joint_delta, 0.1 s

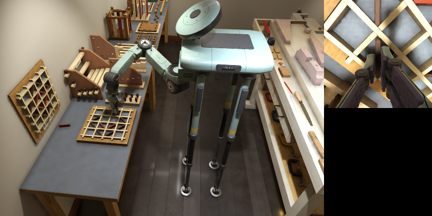R joints 51 105 -87 123 -76 83 -63, 623 89 60, 2 2 -100, 71 70 3, 7. Torso joints 615. Base. Camera 189 1202 1133, 8 -73 -68, -99 -11 -1

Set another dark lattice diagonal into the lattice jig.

R499500490501495492500493 B500500500
